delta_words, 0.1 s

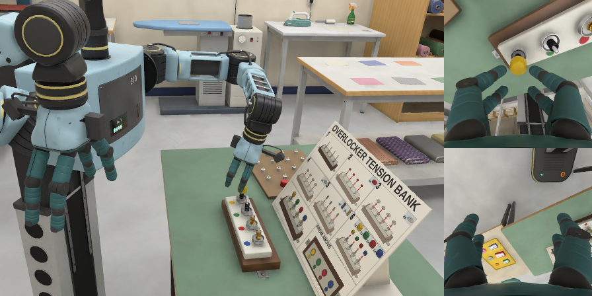R -191 312 482, 0 100 0, 28 0 96, 112, tips 19 -66 131, 19 66 131, -19 66 131, -19 -66 131. L 67 550 939, -24 97 7, -26 0 -96, 32, tips 19 24 131, 19 -24 131, -19 -24 131, -19 24 131. Base. Camera 660, 2 44 90, 100 -5 0

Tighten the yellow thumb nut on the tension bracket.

R right 0 tipaway 0 L up 1 near 11 ccw 41t500501500i500500500m500500500 B500500500
